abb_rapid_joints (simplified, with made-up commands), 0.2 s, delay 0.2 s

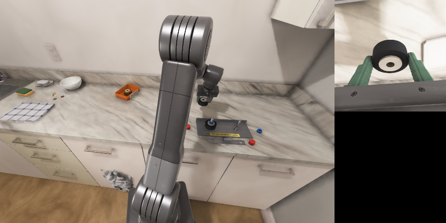R joints 29 34 80 9 46 -22, 548 -320 108, 37 -7 -93, 22 98 1, 60. Torso joints 466. Base. Camera -85 -13 600, 75 -10 -66, -13 -99 0
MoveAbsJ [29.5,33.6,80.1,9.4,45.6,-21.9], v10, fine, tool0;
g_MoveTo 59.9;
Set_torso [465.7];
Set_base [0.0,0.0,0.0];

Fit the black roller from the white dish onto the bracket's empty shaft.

MoveAbsJ [40.8,31.8,80.3,13.7,49.3,-35.1], v300, fine, tool0;
g_MoveTo 50.2;
Set_base [-0.1,-0.2,0.0];
